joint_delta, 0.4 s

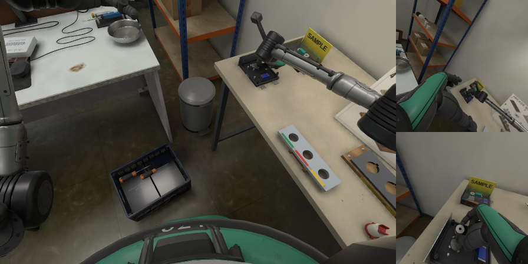R joints 57 37 -63 66 16 -65 121, 672 -343 26, 45 12 -88, 30 -95 2, 7, tips 15 31 124, 15 63 125, 6 44 71, -10 41 62, -22 39 57. L joints 37 13 -5 106 68 -80 47, 517 42 337, -20 -91 -36, -98 19 7, 96, tips 15 12 123, 21 -106 124, 4 -106 125, -13 -107 122, -28 -104 102. Torso joints 284. Base. Camera 106 -10 523, 50 -8 -86, -14 -99 1

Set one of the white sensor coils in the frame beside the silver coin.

R500498500496499503500497t500503499i500498500m500500501r500499500l501500501 B500500500
